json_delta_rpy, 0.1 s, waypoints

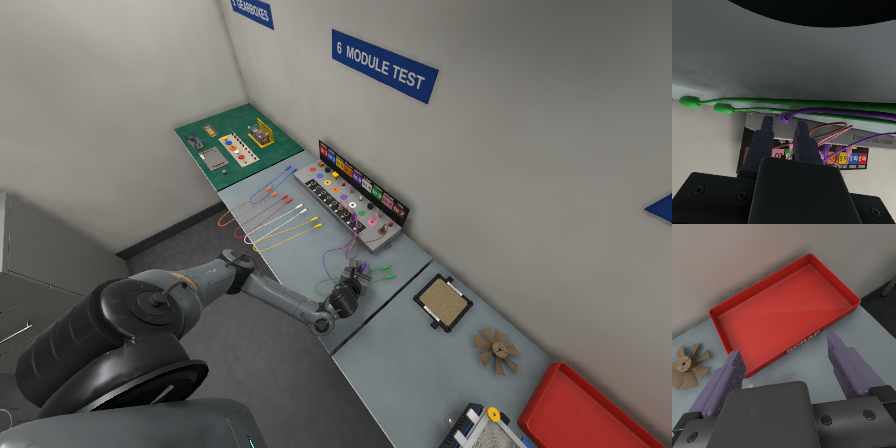R 453 -431 225, 68 -30 -67, -41 -91 0, 94. L 508 265 26, 79 36 -50, -41 91 0, 25. Base. Head 50 55. Camera 206 56 799, 37 45 -82, 77 -64 0

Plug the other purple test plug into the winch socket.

{"right": {"position": {"x": 0.2, "y": -0.3, "z": 0.4}, "rotation": {"roll": 0.2, "pitch": 0.5, "yaw": 0.6}}, "left": {"position": {"x": 1.9, "y": 0.4, "z": -3.8}, "rotation": {"roll": -0.1, "pitch": 0.0, "yaw": -0.1}}, "base": {"forward": -0.1, "left": 0.1, "turn_left": 0.0}, "head": {"pan": -0.6, "tilt": 0.1}}
